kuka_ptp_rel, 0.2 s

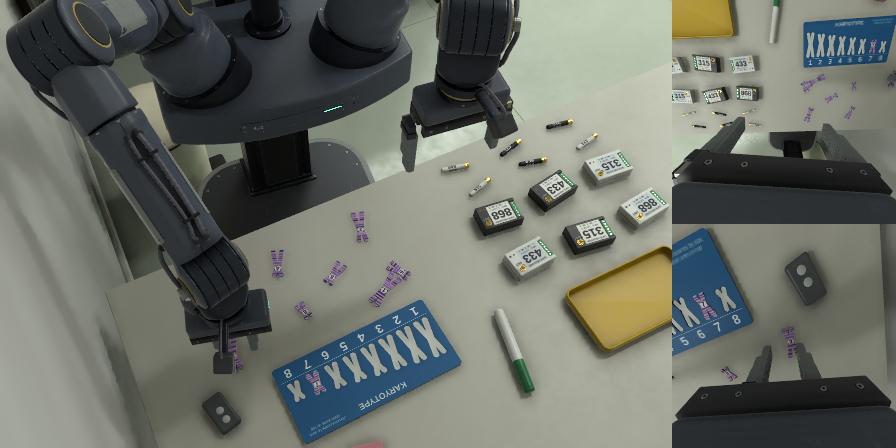R joints 7 50 9 82 -35 53 30, 555 -214 35, 0 0 -100, -14 -99 0, 34. L joints -20 26 -1 85 -19 76 25, 476 132 258, 0 0 -100, 0 -100 0, 110. Torso joints 503. Camera 995 -188 1021, -51 15 -85, 32 95 -2

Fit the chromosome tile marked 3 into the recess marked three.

R: PTP_REL {A1 1.76, A2 -0.51, A3 1.00, A4 1.44, A5 -0.98, A6 -0.52, A7 -6.23}
